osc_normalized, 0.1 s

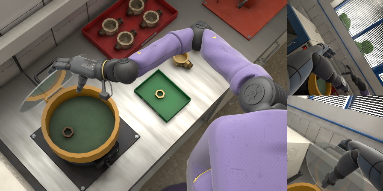R 566 -375 433, 58 6 -81, 75 -43 51, 83, tips 16 -11 104, 26 92 106, 7 92 106. L 413 51 496, -3 -98 17, -100 4 8, 83, tips 17 11 104, 26 -92 107, 7 -92 107. Camera 394 113 1408, -6 -41 -91, -100 1 6

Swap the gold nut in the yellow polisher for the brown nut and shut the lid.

[-0.077, 0.075, -0.074, 0.000, 0.000, 0.000, -1.00, 0.000, 0.000, 0.000, 0.000, 0.000, 0.000, 0.000, 0.000, 0.000, 0.000, 0.000, 0.000, 0.000, 0.000, 0.000, -1.00, 0.000, 0.000, 0.000, 0.000, 0.000, 0.000, 0.000, 0.000, 0.000]
